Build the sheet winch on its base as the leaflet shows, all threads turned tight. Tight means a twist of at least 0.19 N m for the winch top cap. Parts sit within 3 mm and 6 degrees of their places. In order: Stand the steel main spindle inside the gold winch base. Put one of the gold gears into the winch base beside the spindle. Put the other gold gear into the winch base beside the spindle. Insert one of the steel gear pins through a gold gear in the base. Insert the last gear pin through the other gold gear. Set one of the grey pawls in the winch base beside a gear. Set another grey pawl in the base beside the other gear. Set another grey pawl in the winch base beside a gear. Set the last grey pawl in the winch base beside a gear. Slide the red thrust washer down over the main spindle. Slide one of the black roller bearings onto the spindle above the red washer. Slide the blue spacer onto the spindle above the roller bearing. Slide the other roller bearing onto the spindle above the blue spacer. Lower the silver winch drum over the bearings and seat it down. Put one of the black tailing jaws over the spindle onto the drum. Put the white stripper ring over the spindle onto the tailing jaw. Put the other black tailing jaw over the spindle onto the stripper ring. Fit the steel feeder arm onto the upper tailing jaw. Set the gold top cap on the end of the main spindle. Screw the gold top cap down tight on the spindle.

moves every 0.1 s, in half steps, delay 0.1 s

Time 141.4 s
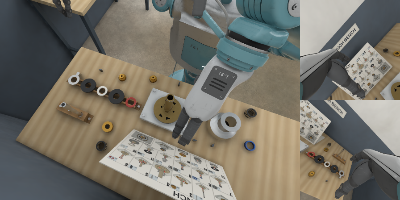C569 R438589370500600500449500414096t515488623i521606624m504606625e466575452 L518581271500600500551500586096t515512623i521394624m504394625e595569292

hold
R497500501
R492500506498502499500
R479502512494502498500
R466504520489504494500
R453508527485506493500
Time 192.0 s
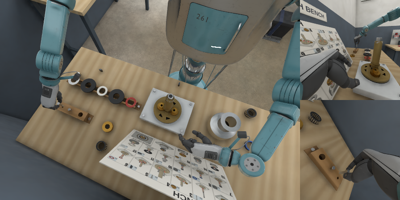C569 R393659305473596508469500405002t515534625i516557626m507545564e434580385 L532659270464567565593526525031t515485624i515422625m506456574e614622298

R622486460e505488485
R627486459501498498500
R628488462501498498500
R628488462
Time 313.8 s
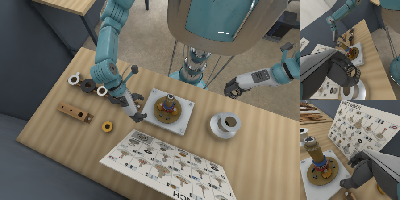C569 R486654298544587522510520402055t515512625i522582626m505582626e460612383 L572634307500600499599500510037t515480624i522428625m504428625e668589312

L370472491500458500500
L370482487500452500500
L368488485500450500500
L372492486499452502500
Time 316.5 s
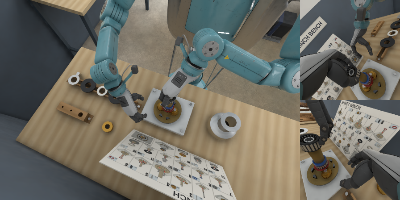C569 R486653298544587522510520402055t515512625i522582626m505582626e460612383 L513633302499600501568500573037t515480624i522428625m504428625e599607306

L501526498
L501544498
L500554500
L500552500
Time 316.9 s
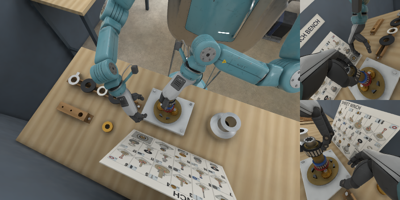C569 R486653298544587522510520402055t515512625i522582626m505582626e460612383 L513638302499600501568499573037t515480624i522428625m504428625e601609307

L500544500
L500530500
L500518500
L500508500
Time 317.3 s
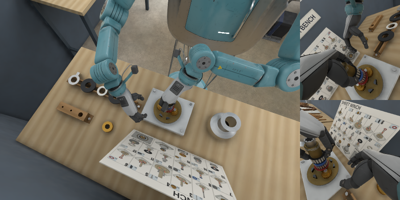C569 R486653298544587522510520402055t515512625i522582626m505582626e460612383 L513648302499600501568500573037t515480624i522428625m504428625e603612310

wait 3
L500500500t501492499i499505499m500502500
Lt500501500i500501500m500501500
Li500499500m500499500
Lt500501500i500498500m500498500
Lt500501500i500497500m500497500
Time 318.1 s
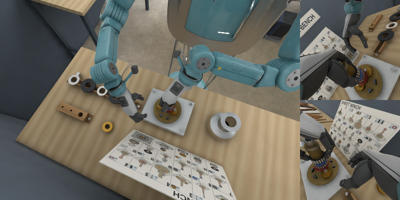C569 R486653298544587522510520402055t515512625i522582626m505582626e460612383 L513648302499600501568500573040t515482624i522428625m504428625e603613310

Lt500502500i500497500m500497500
Lt500508500i500491500m500492500
Lt500513500i500487500m500487500
Lt500516500i500483500m500483500
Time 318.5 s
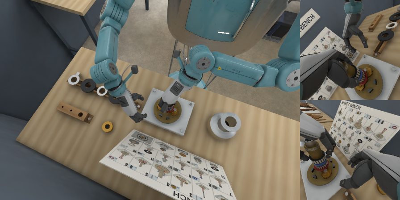C569 R486653298544587522510520402055t515512625i522582626m505582626e460612383 L513648302499600501568500573051t515487624i522421625m504421625e603613310

Lt500518500i500482500m500482500
Lt500515499m500484500
Li499492500
Li499496500
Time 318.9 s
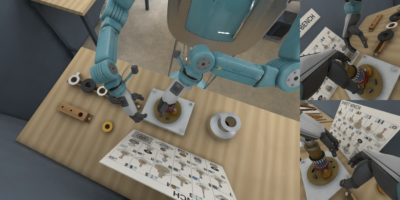C569 R486653298544587522510520402055t515512625i522582626m505582626e460612383 L513648302499600501568500573092t515507624i522400626m504400625e603613310

hold
Lt500501500
hold
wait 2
L503490499
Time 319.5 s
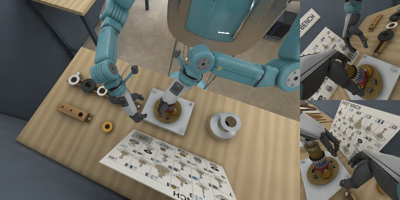C569 R486653298544587522510520402055t515512625i522582626m505582626e460612383 L513648302499600501568500573096t515510624i521399626m504397625e603613310

L506476496
L516462482
L534452467e527476469
L549450459500502500500
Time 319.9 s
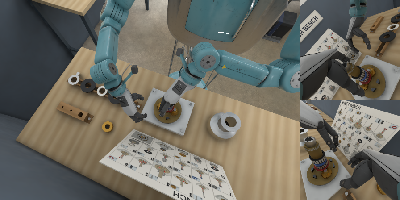C569 R486653298544587522510520402055t515512625i522582626m505582626e460612383 L515644300499600501568500573096t515509624i521399626m504397625e604611309

L556454457500506500500
L564472464501512498500
L572492473501522498500
L582510480500532500500
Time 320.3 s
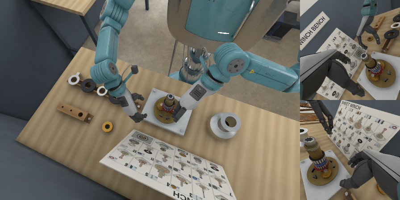C569 R486653298544587522510520402055t515512625i522582626m505582626e460612383 L528635291499600501573500569096t515509624i521399626m504397625e615607302

L590518483500536500500
L592520484500538500500
L591520485500540500500
L591520485500538500500
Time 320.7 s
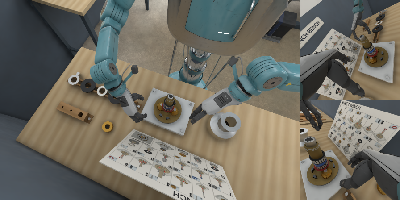C569 R486653298544587522510520402055t515512625i522582626m505582626e460612383 L545638288500600501586500550096t515509624i521399626m504397625e638603303

L591520485500538500500
L591520485499538497500
L589520485499538497500
L576518487500532500500
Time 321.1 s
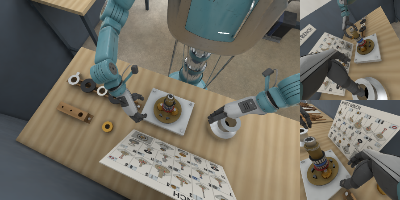C569 R486653298544587522510520402055t515512625i522582626m505582626e460612383 L566642285500600500598500521096t515509624i521399626m504397625e658594307

L559514488500526500500
L538516493500518500500
L520522498
L509522499500504500500
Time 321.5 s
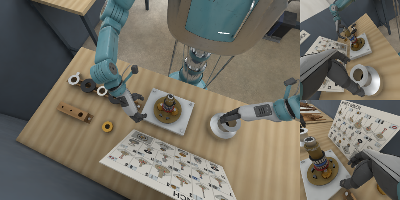C569 R486653298544587522510520402055t515512625i522582626m505582626e460612383 L577645283500600500600500505096t515509624i521399626m504397625e666588310

hold
hold
L499500502
hold
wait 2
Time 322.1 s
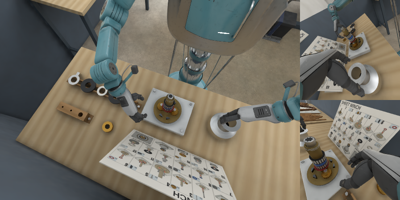C569 R486653298544587522510520402055t515512625i522582626m505582626e460612383 L578648283500600500600500503096t515509624i521399626m504397625e666589311

L494512498
L488524498
L488534498e485512495
L492538499
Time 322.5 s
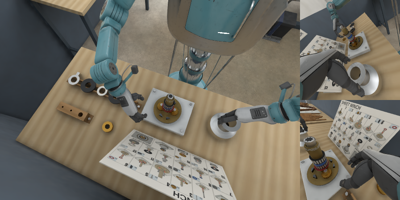C569 R486653298544587522510520402055t515512625i522582626m505582626e460612383 L577650283500600500600500503096t515509624i521399626m504397625e665591311

L496534499
L497528501
L500514500
hold
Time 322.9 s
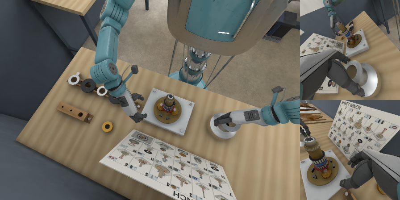C569 R486654298544587522510520402055t515512625i522582626m505582626e460612383 L576658283500600500600500503096t515509624i521399626m504397625e663593310

hold
L500500500
Lt500495501i500499500m500503500
Lt500493501i500502500m500505500
Lt500493501
Lt500495500i500503500m500505500
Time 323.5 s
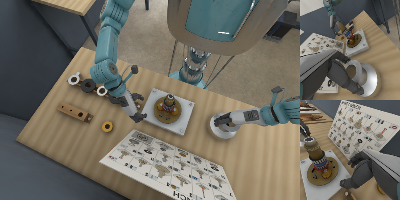C569 R486653298544587522510520402055t515512625i522582626m505582626e460612383 L576658283500600500600500503091t515506624i521399626m504400625e663593310

Lt500497500i500503500m500505500
Lt500497500m500505500
Lt500496500i501503500m500505500
Lm500505500
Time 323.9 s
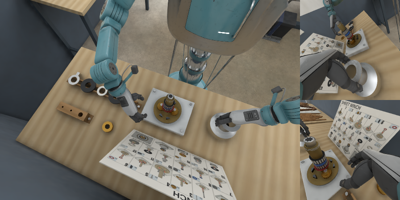C569 R486653298544587522510520402055t515512625i522582626m505582626e460612383 L576658283500600500600500503080t515500625i521404626m504406625e663593310

Lt500497499i500502499m500505500
Lt500502500i500503499m500505500
Li500503500m500505500
Li500505500m500505500
